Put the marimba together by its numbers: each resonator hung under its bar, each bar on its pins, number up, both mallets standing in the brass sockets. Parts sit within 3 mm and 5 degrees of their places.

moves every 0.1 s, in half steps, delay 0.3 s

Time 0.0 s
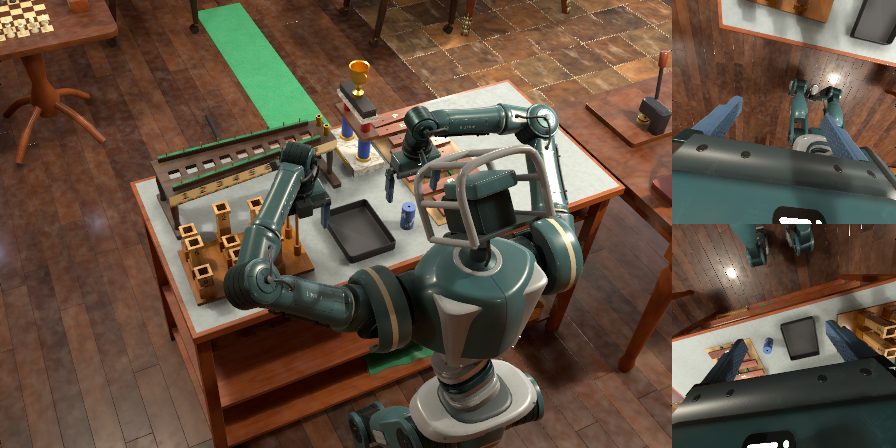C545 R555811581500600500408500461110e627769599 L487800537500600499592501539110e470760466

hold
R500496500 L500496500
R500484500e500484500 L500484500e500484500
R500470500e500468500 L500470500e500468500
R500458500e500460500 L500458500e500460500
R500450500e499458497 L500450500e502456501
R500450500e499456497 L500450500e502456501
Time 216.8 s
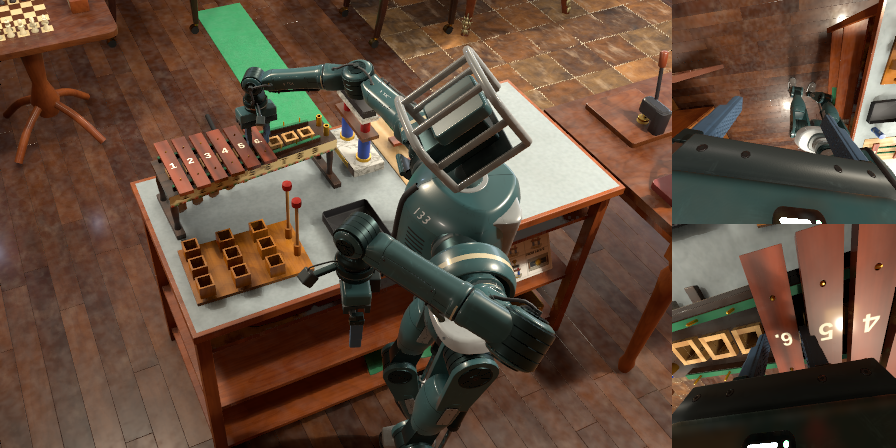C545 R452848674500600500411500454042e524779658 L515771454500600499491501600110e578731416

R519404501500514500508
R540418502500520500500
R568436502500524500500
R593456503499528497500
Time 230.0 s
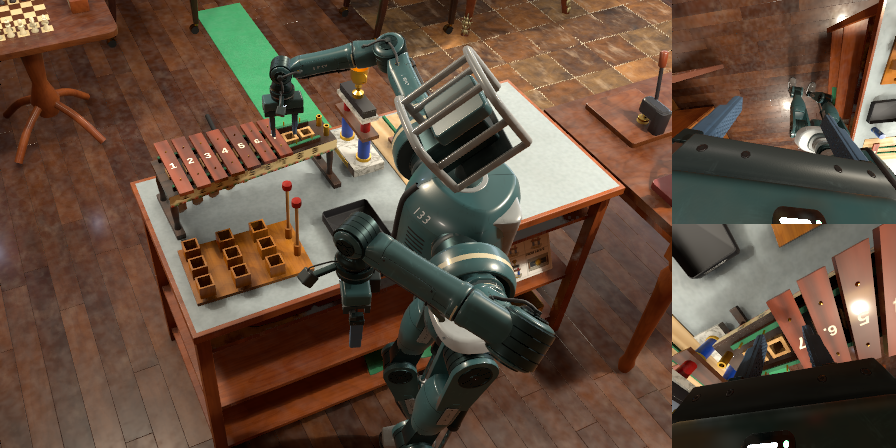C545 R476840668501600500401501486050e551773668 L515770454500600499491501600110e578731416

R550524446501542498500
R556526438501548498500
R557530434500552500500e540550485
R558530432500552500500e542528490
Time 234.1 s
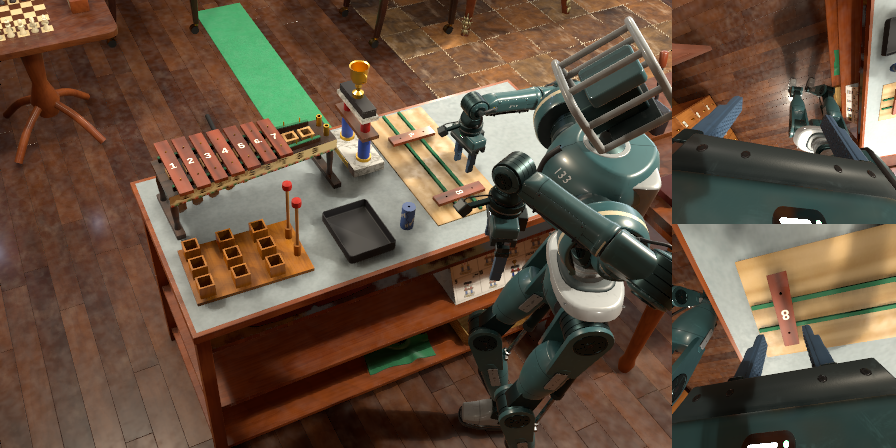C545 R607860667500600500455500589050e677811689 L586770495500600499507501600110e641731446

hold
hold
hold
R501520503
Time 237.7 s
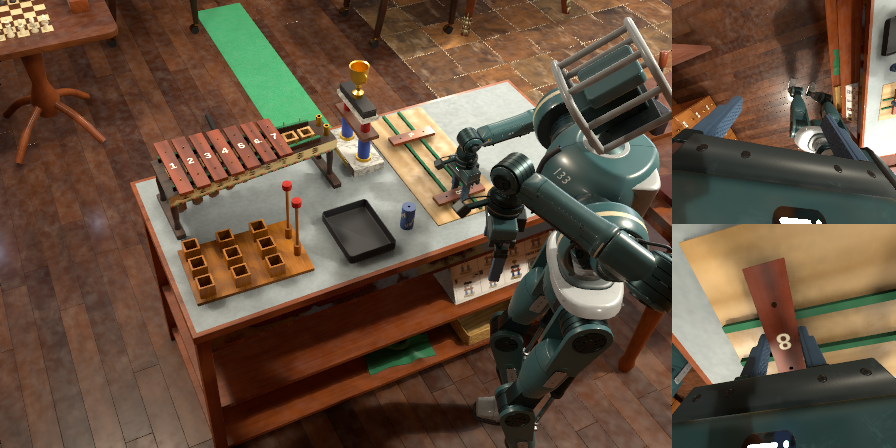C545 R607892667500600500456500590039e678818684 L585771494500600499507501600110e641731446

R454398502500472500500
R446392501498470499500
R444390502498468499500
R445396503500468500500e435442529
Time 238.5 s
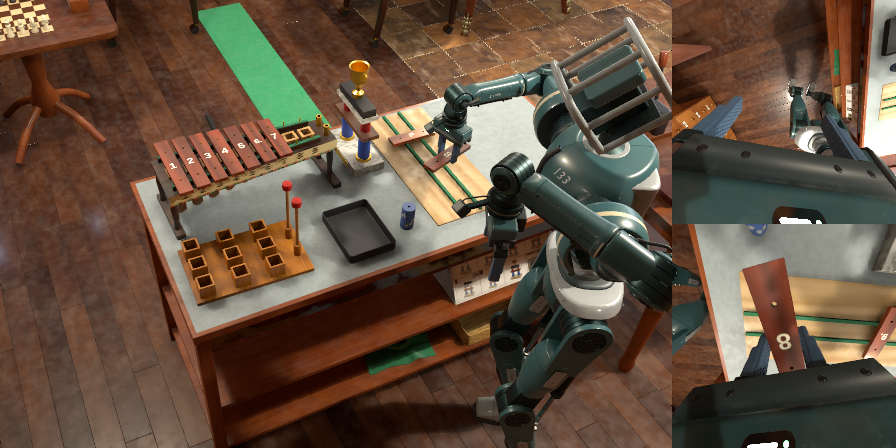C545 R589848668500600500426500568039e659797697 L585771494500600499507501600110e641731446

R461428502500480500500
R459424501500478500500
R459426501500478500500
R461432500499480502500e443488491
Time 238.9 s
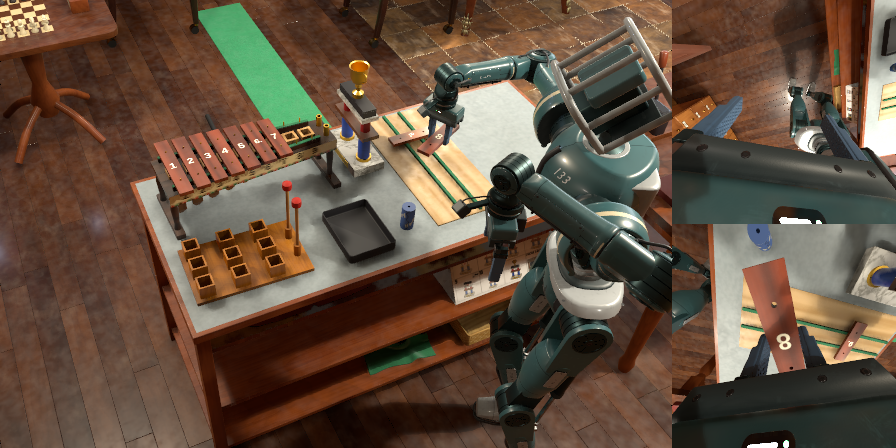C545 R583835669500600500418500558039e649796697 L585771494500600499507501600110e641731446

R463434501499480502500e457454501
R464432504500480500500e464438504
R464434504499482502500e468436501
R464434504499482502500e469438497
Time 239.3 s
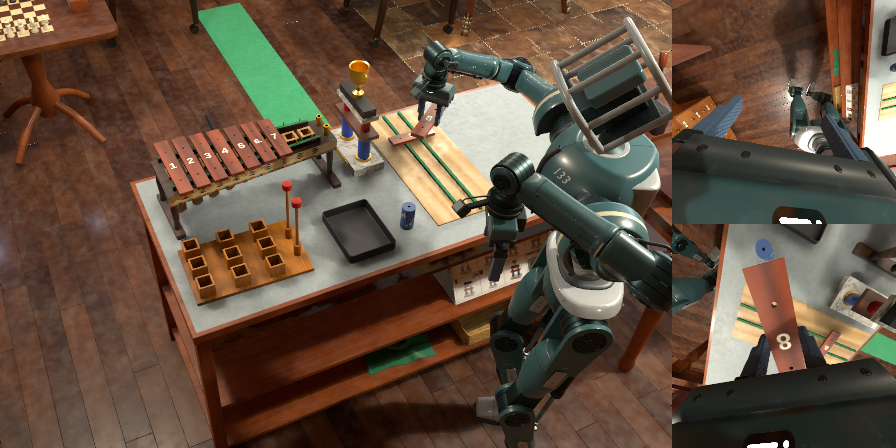C545 R574819669500600500410500543039e636794695 L585770494500600499507501600110e641731446

R464432505499480502500e471436493 Le499500497
R460428515499478502500e471430491 Le498504499
R459426529499478502500e477428487
R462430550500476500500e478436485
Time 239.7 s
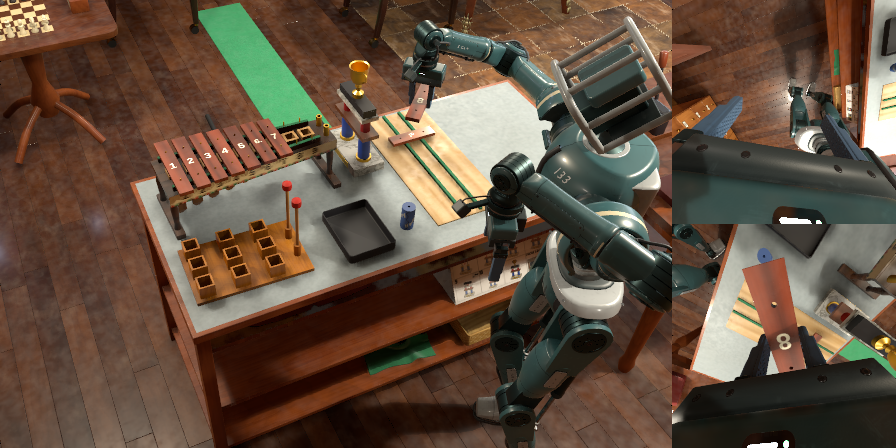C545 R566805670500600500404500529039e628780694 L585770494500600499507501600110e641731446

R467442569502474501500e484444485
R474462586501474503500e489456489
R481476600501472503500e491472490
R485490612502470501500e490472488
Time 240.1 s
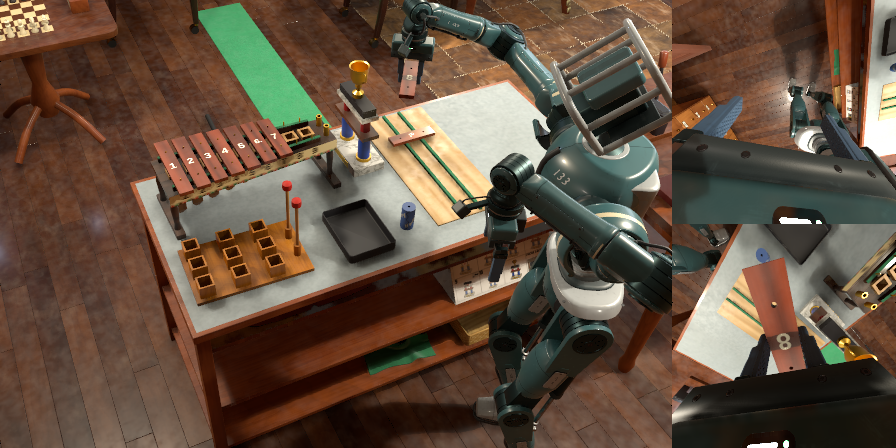C545 R557789679500600499401501511039e623765691 L585770494500600499507501600110e641731446

R489498618502470501500e480476484
R492504606502472501500
R493510591502476501500
R496514573502480501500
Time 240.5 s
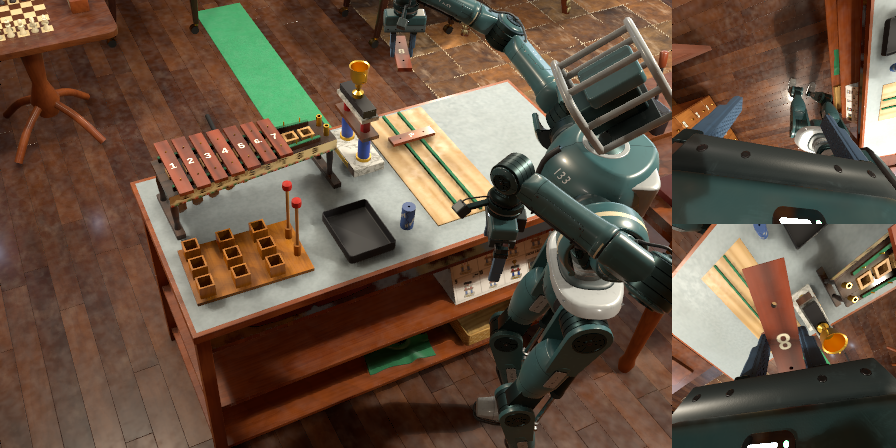C545 R553785702500600499401500489039e620759688 L585771494500600499507501600110e641731446

R496520550502484501500
R498520527503490499500
R498512510
hold
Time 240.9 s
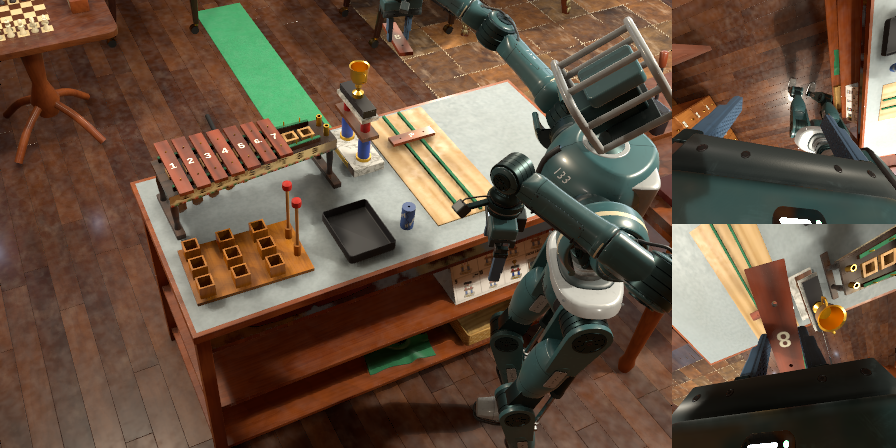C545 R552787721500600499404499471039e612757683 L585771494500600499507501600110e641731446

hold
R500500500
hold
B503501501
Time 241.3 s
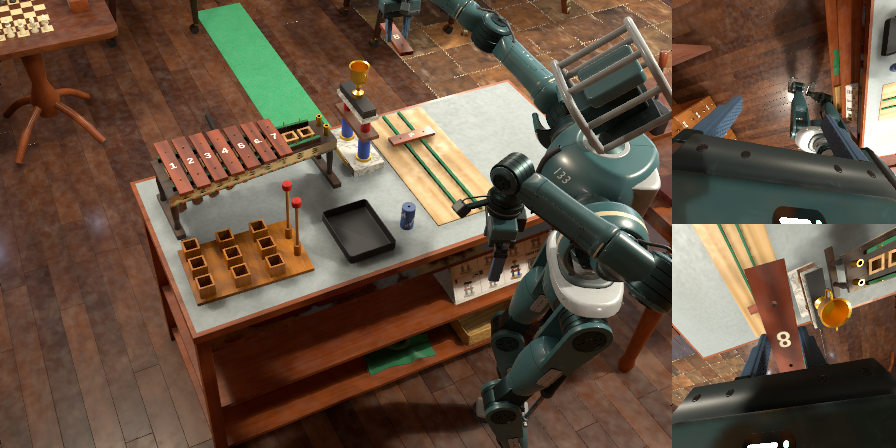C545 R552789723500600500405500470039e611757682 L585771494500600499507501600110e641731446

B511504505
B524508510
B537512515
B547515519
B553518522
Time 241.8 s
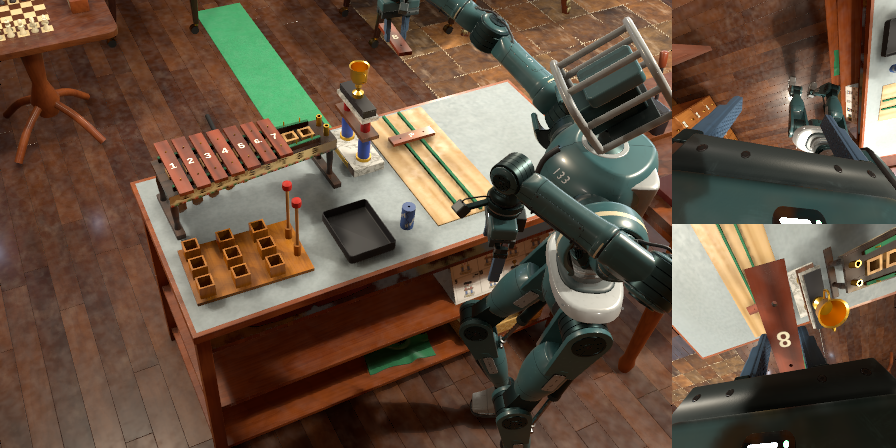C545 R546788720500600499405499468039e604757680 L582770492500600499505501600110e637731444

B556519523
B556519524
B553518523
B547516520
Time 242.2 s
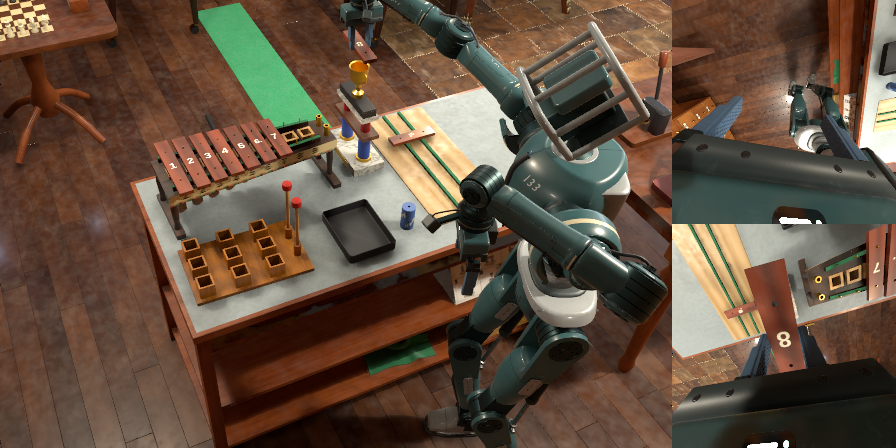C545 R512789705500600500407500462039e573757669 L563770480500600499499501600110e622731436

B538513516
B527509511
B514505506
R505498504499500502500
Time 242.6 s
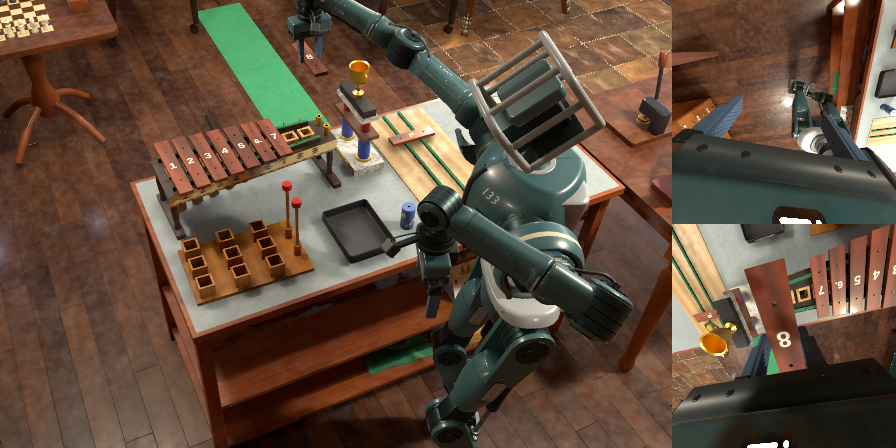C545 R483789691501600500410500457039e545757657 L547771468501600499493501600110e608731428

hold
hold
hold
hold
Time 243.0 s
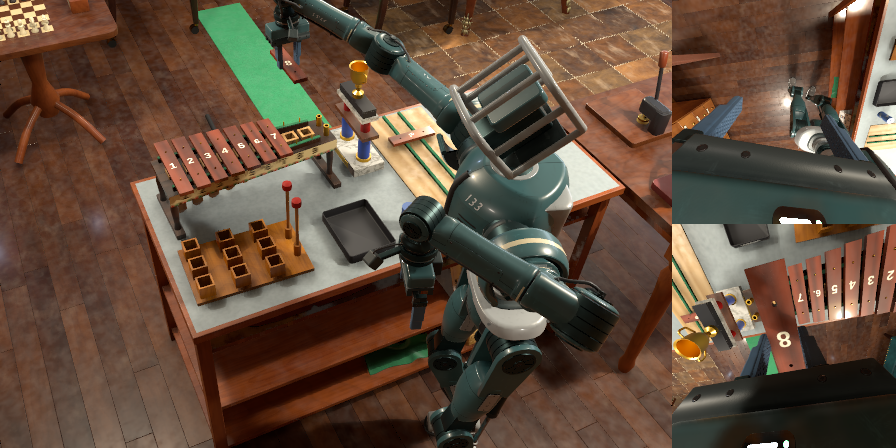C545 R477789687500600500410500455039e541757655 L544770465500600499491501600110e606731426

hold
hold
R500528500
R498562499
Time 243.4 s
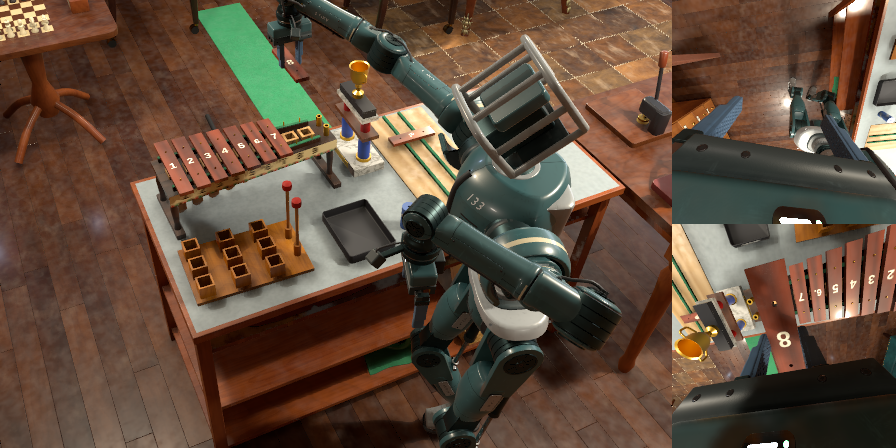C545 R476789687500600500411500455039e541757655 L544771465500600499491501600110e606731426

R500594500
R500616500
R500626500
R499628497500500500500
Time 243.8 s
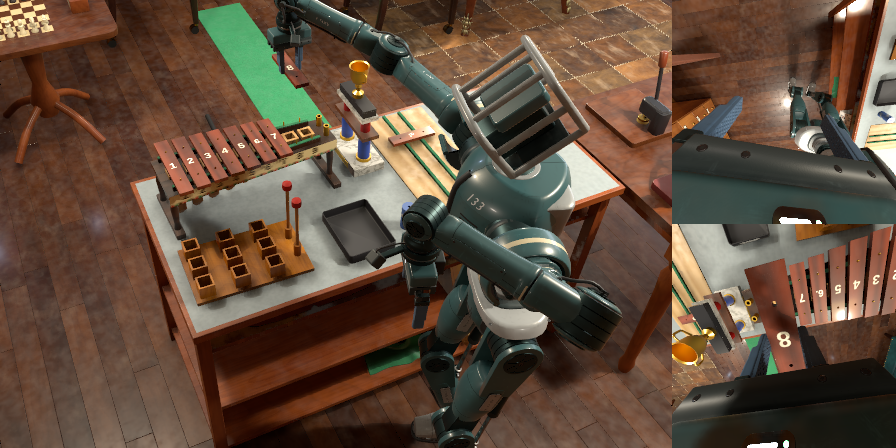C545 R476801686500600500411500455039e545764661 L544771465500600499491501600110e606731426

R499624497
R500616500
R500586500
R500552500
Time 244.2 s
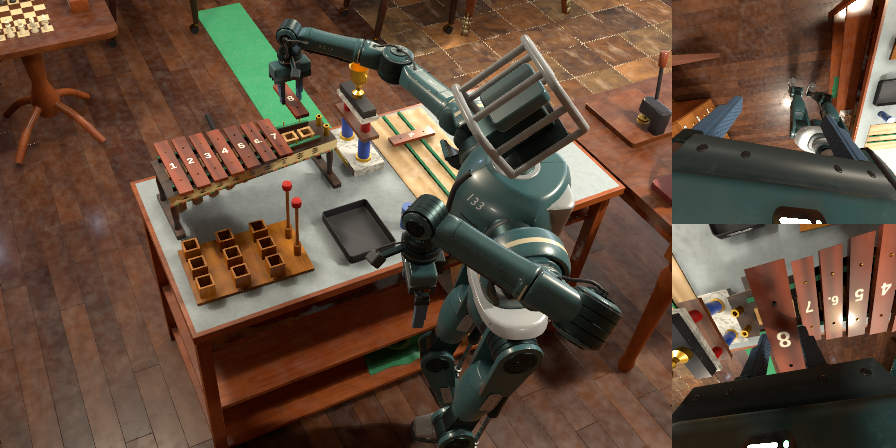C545 R476830686500600500411500455039e549776666 L544771465500600499491501600110e606731426

R500522500
R500506500
hold
hold
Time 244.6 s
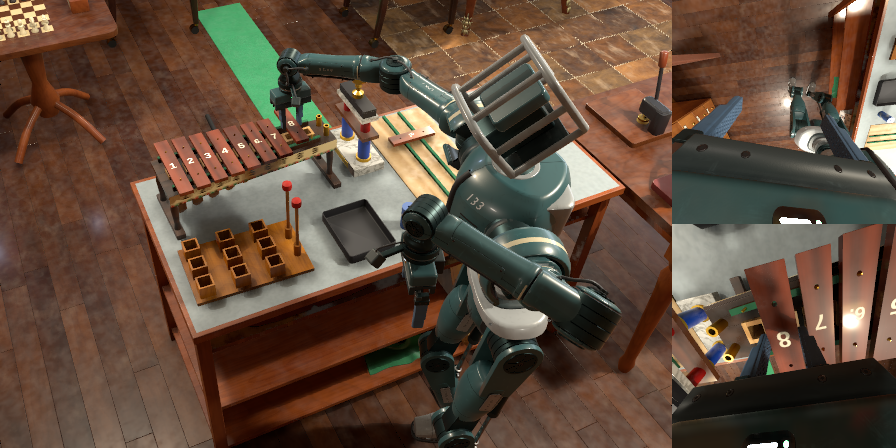C545 R476843686500600500411500455039e548781665 L544771465500600499491501600110e606731426

hold
R496500499502498501500
R493502497
R494506498501498498500
R497510501
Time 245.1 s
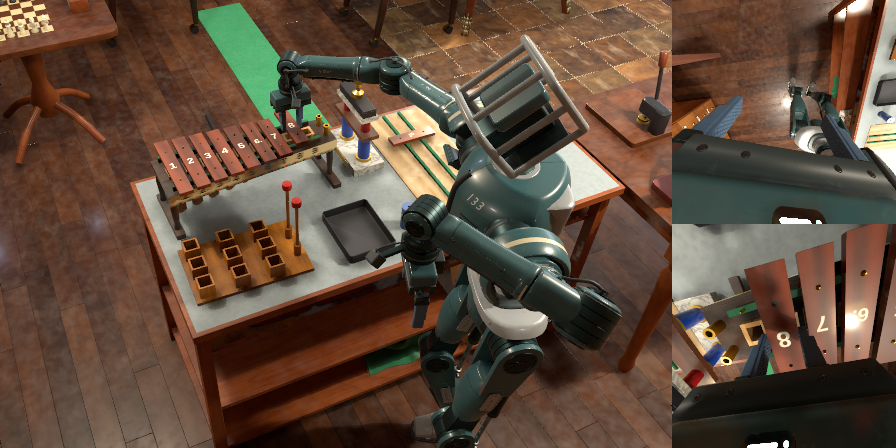C545 R476844686500600500411500455039e548781665 L544771465500600499491501600110e606731426

R501512503
R502512501
R500514500
R500516500
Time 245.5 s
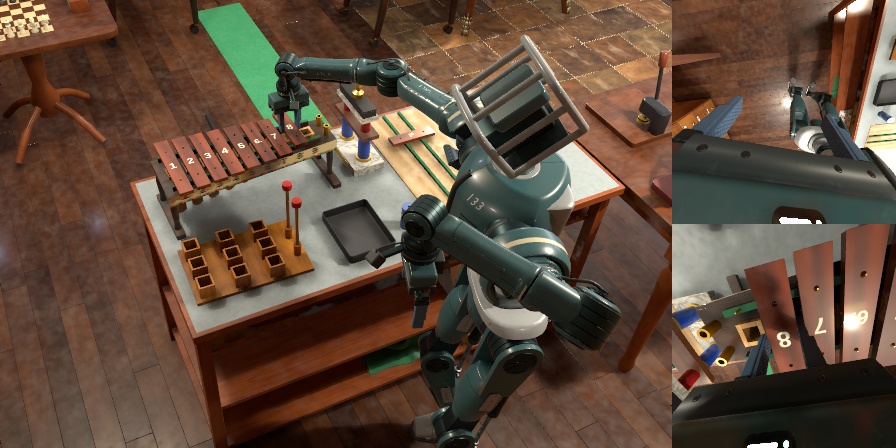C545 R475846686501600500411501454039e547782664 L544771465500600499491501600110e606731426

R500514500
R500508500
R500504500
hold
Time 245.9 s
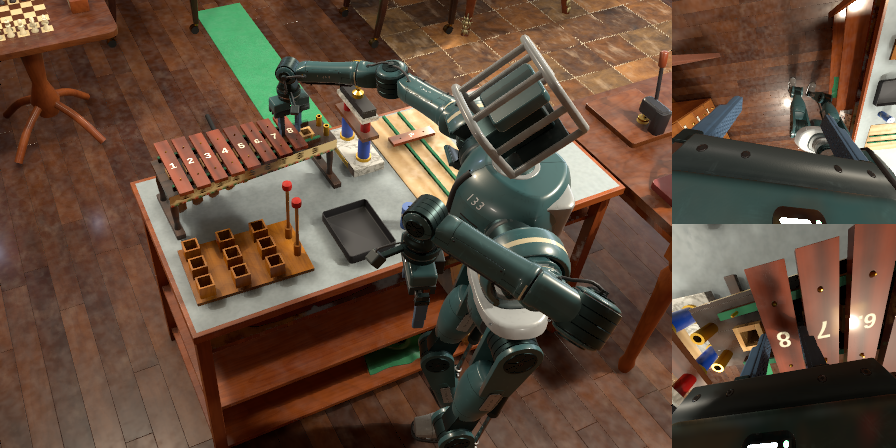C545 R475849686501600500411501454039e546783664 L544771465500600499491501600110e606731426

R500502500500500500500
hold
R500502500500500500510
R500502500500500500503
hold
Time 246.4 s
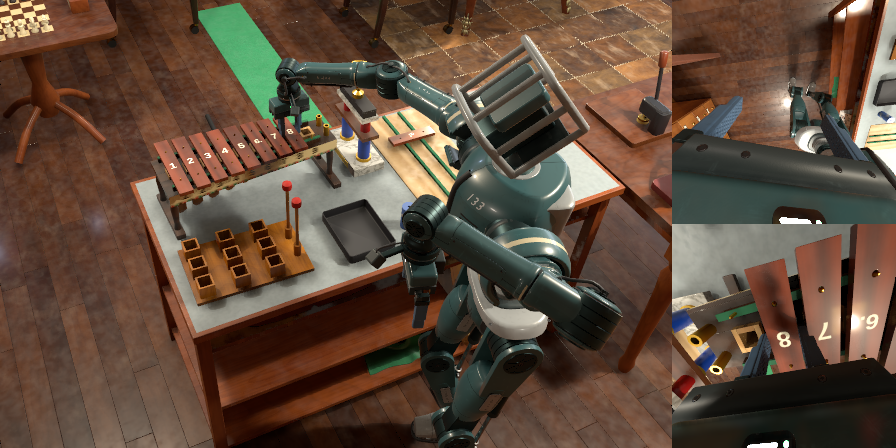C545 R475849686500600501411500454039e547783664 L544771465500600499491501600110e606731426

hold
R500496500
R502472501
R502442501
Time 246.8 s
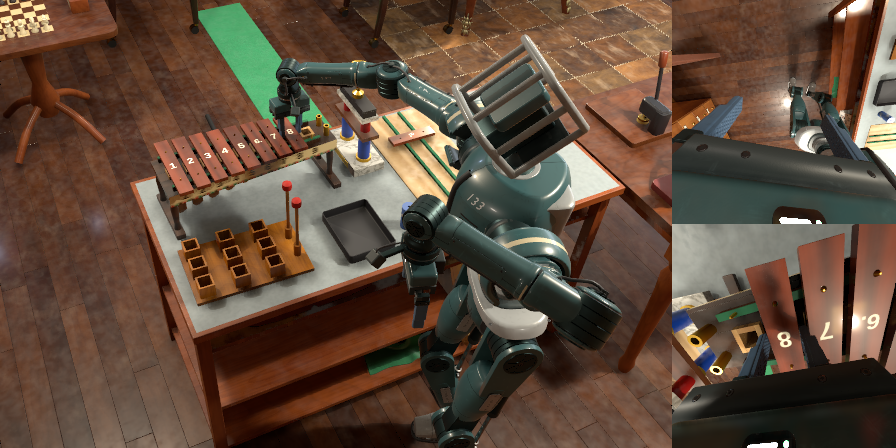C545 R475850686500600501411500454042e547783664 L544771465500600499491501600110e606731426

R500408500500506500500
R502384501500514500508
R505378504498522499500
R511382511498526499500
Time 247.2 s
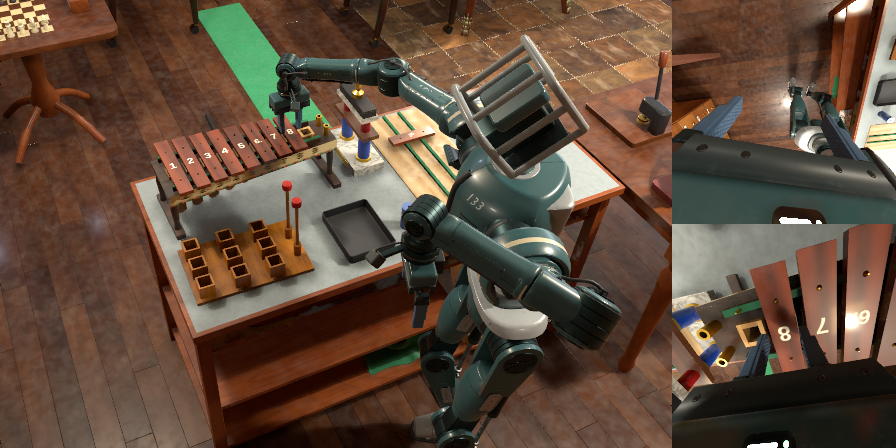C545 R476841686500600501411500455042e548779665 L544771465500600499491501600110e606731426

R523398524501526498500
R539416538501524498500
R558438556500526500500
R571460572500526500500
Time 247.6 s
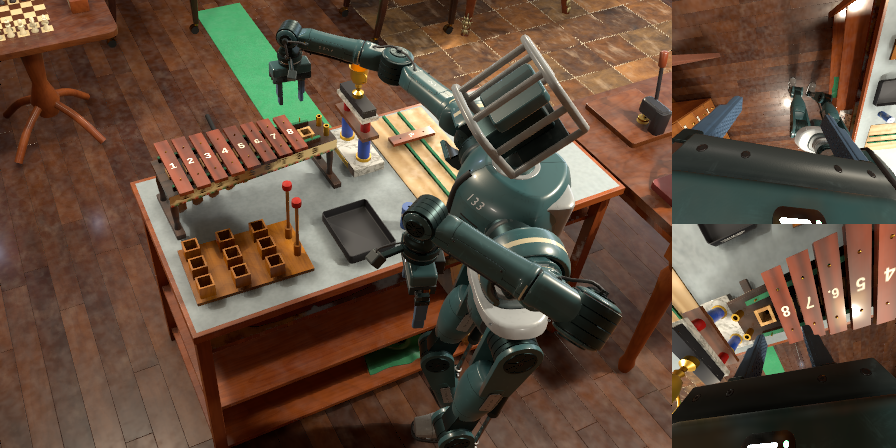C545 R478811689500600501404500473050e548770665 L544771465500600499491501600110e606731426

R581480584498528499500
R587494587498528499500
R591502586500528500500
R596506584501530498500
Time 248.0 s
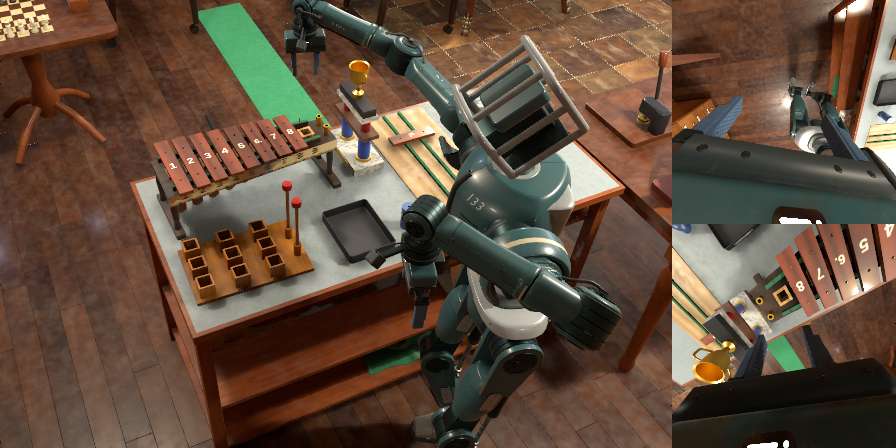C545 R493801704500600500400500493050e557767670 L544771465500600499491501600110e606731426

R602512575501530498500
R608516565500530500500
R614520554500530500500
R618526545501528498500
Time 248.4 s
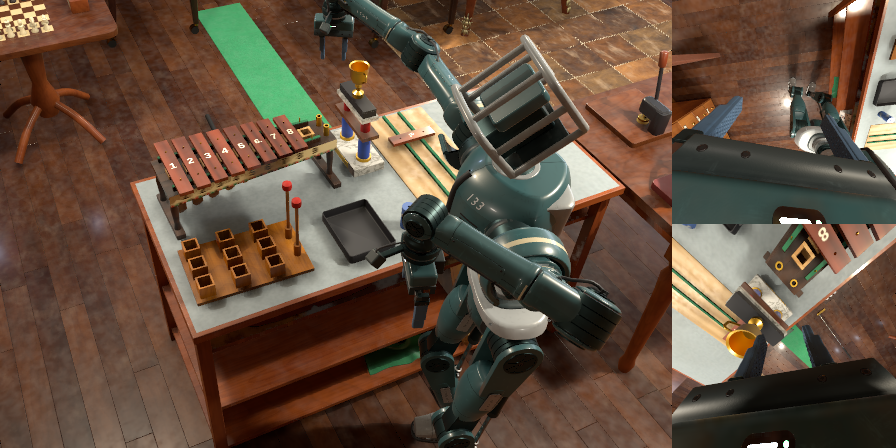C545 R512802720500600500401500513050e569770676 L544771465500600499491501600110e606731426

R619530535501528498500
R620532527500530500500e584552504
R617540523500530500500e582550499
R608550520500528500500e579536496
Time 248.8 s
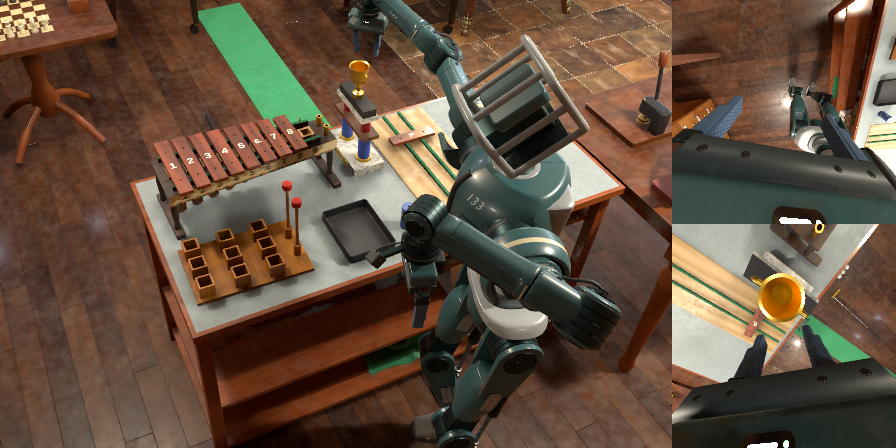C545 R538807732500600500406500535050e589778680 L544771465500600499491501600110e606731426

R595562519501528498500
R578578515500526500500
R554594510498526499500
R536604507498526499500e527540487
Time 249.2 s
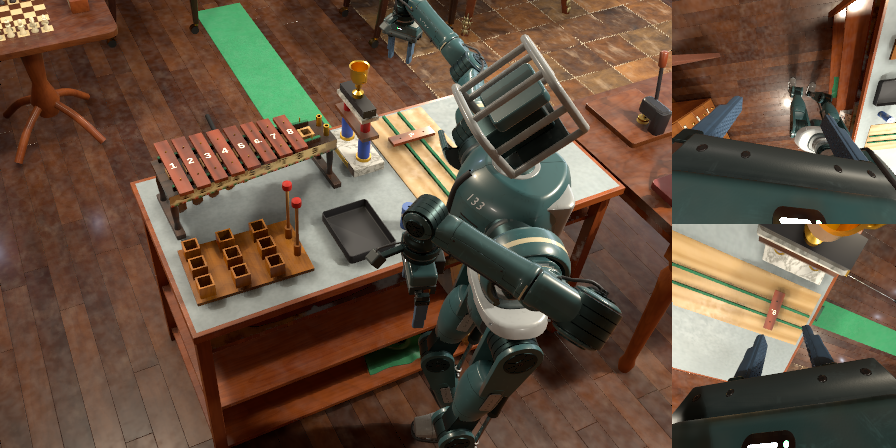C545 R563816737500600500417500555050e606788678 L544771465500600499491501600110e606731426

R518614503500526500500e516546487
R504622500500528500500e504542489
R500626500500530500500e496538488
R500626500502530501500e488540491
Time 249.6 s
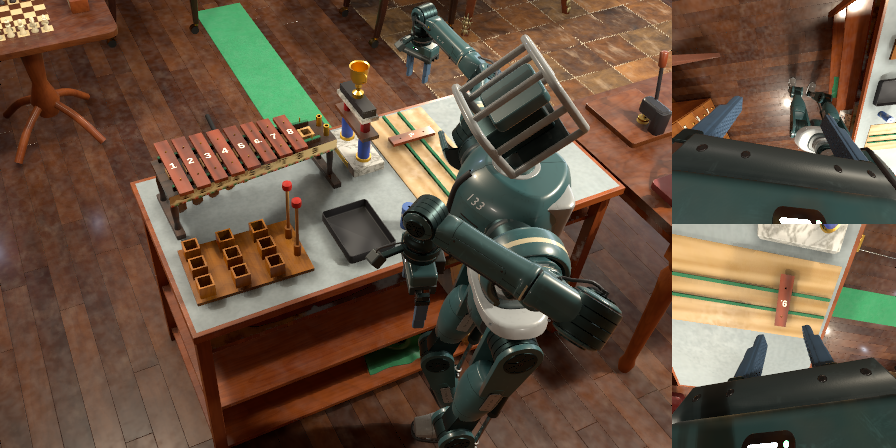C545 R574838739500600499430501571050e614796675 L544771465500600499491501600110e606731426

R498622499502528501500e478542491
R498614499500526500500e467540492
R498584499500516500500e468530494
R498550499502508501500
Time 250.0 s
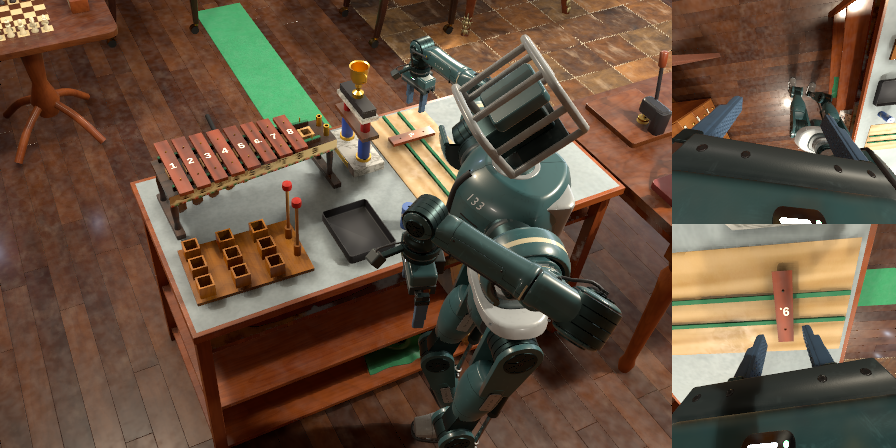C545 R575870739500600500450500586050e610805673 L544770465500600499491501600110e606731426

R500522500
hold
hold
hold
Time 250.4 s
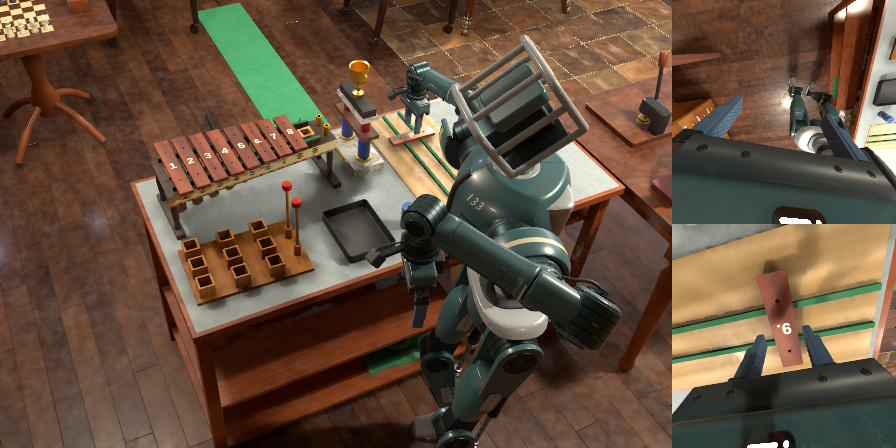C545 R575883738500600500457500590050e605810672 L544770465500600499491501600110e606731426

hold
R501518503
R501536503497500501500
R500540500
R500534500
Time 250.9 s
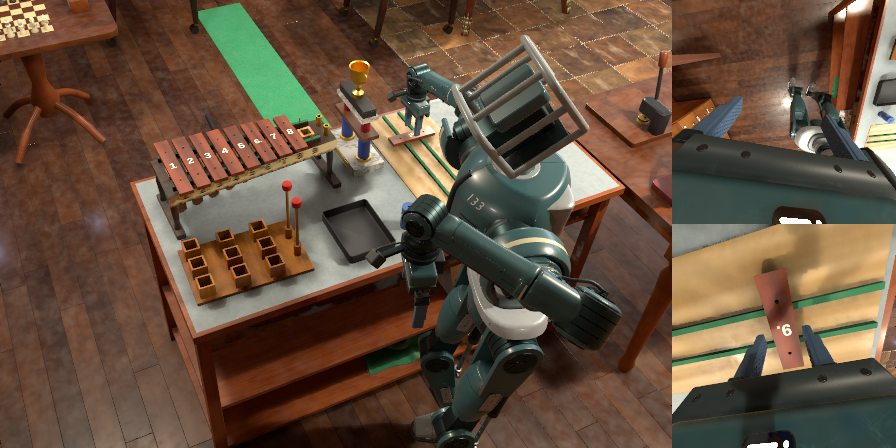C545 R575883739500600500457500590050e604810672 L544771465500600499491501600110e606731426

R502520501
R500506500
hold
hold
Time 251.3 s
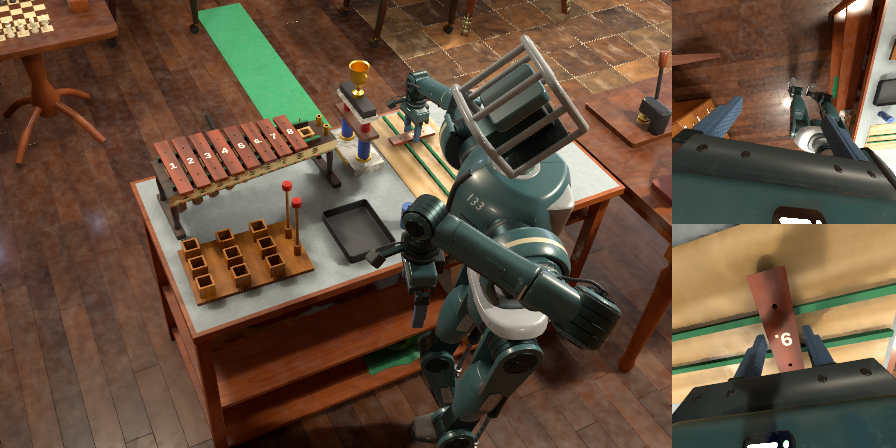C545 R575891739500600499457501590050e598812672 L544771465500600499491501600110e606731426

hold
R500500500500500500460
R500500500500500500460
R500500500500500500460
R500500500500500500460
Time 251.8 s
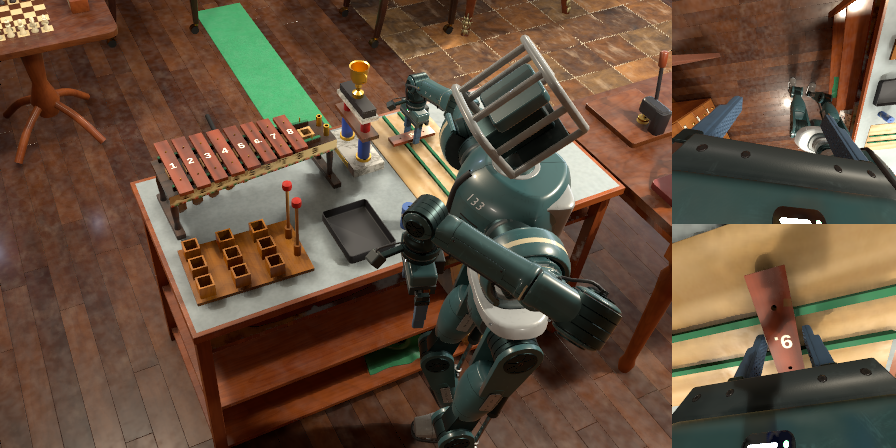C545 R575891739500600499457501590049e598812672 L544771465500600499491501600110e606731426

hold
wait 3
R500472500e524498498
R502440501500498500500e544488502
R504408501502488501500e555472506
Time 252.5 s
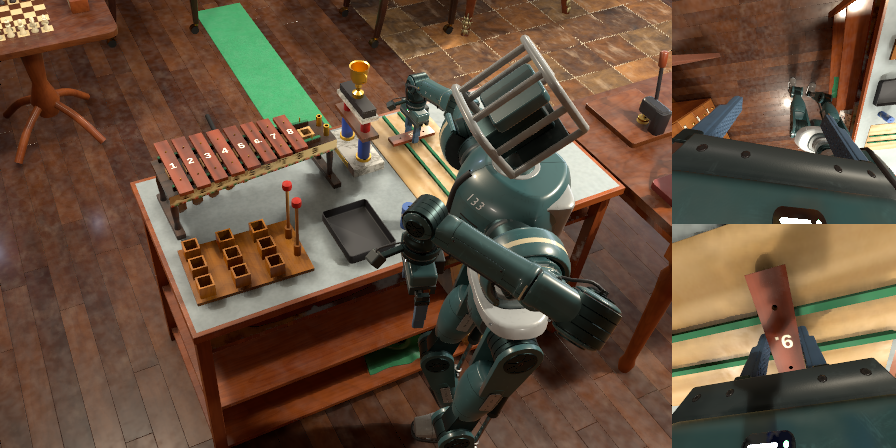C545 R575891739500600499457501590039e598812672 L544771465500600499491501600110e606731426

R502386501500478500500e550460508
R500374500500472500500e539456511
R498372499500470500500e528456511
R500372500500470500500e517456511
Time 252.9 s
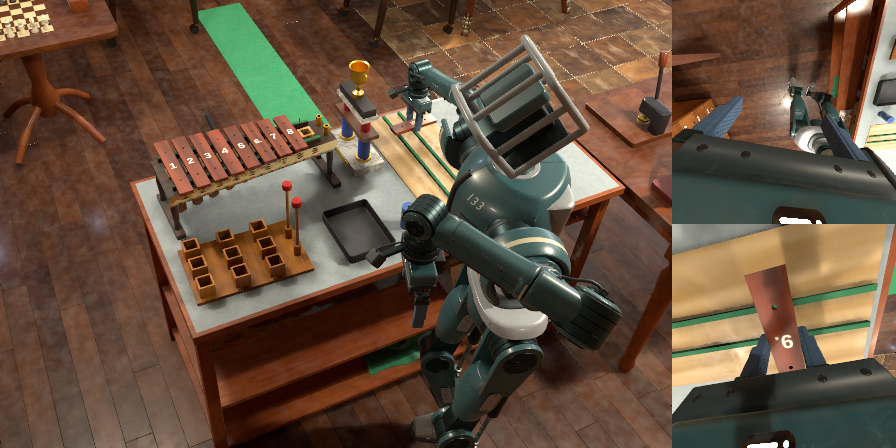C545 R576873739500600500449500586039e609807673 L544770465500600499491501600110e606731426

R500372500498470499500e505458510
R500374500498470499500e498456510
R498376499500470500500e497442514
R488378498500470500500e492426514
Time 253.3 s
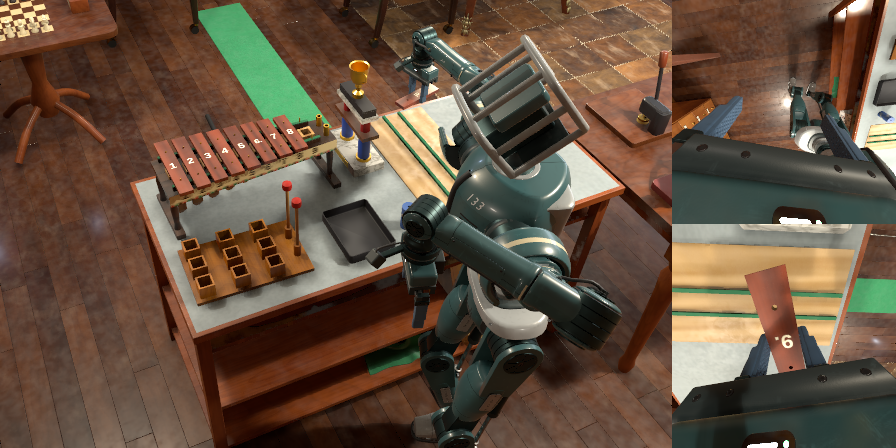C545 R575844739500600500431500572039e614797675 L544771465500600499491501600110e606731426

R472386496500472500500e479422516
R450408492500474500500e465434512 Le499500502
R431432491500476500500e448456512
R411456487500476500500e428478509
